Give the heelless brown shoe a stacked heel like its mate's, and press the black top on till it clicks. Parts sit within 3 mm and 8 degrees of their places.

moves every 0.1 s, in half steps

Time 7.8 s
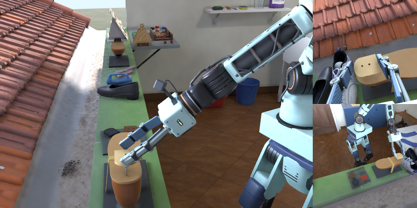C523 R483610424421560490487499599067e610517435

R504514486503498500500
hold
hold
hold
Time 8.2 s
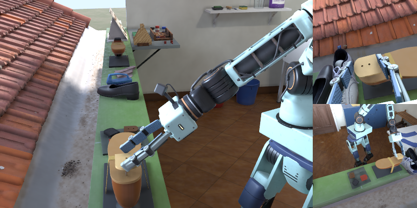C523 R484612422421560490486498599067e611519433

hold
R498504501
R497508500500502500500
R497510500
R497510500
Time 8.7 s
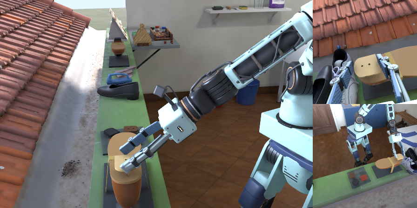C523 R483613422421560491487498599067e610520431

R498510501
R498510501
R500510500
R500510500
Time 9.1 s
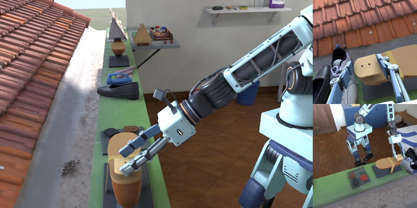C523 R483615422421560491487498599067e610522430

R500510500
R500510500
R500510500
R500510500
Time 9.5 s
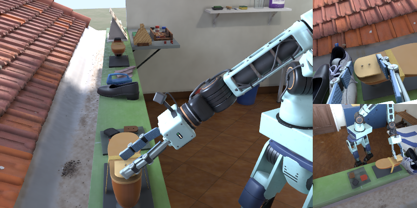C523 R483617422421560491487498599067e610524428

R500510500
R500512500
R500510500
R500508500
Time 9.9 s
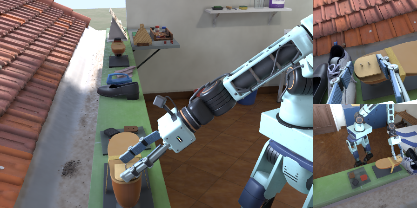C523 R483620422421560491487498599067e609526426

hold
hold
R501502502502500499511
hold
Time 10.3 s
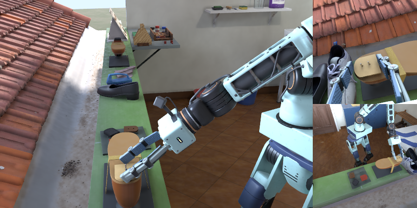C523 R483620422421560491487498599069e610526425

hold
R499500498
R499490498
R500470500
